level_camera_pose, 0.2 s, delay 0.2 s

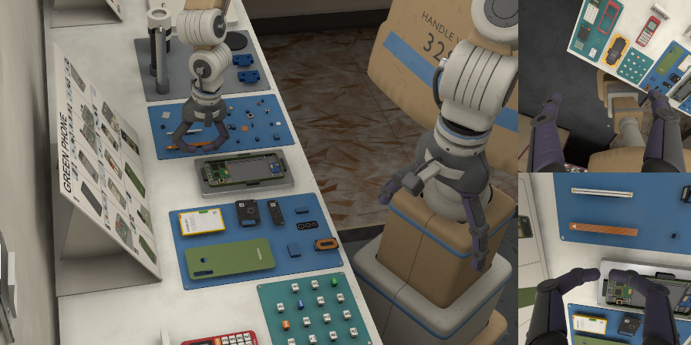R -66 1060 1158, -9 100 -3, 96 10 28, 11, tips 0 -14 130, 0 13 131. L 259 679 620, 0 100 0, -69 0 72, 126, tips 0 75 146, 0 -74 147. Base. Camera 1096, 4 69 72, 100 -6 0
R483765540491600497596510528011t500500500i500500500 L565670405500600500431500572126t500500500i500500500 B500500500

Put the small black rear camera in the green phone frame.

R467766560483598494593518531011
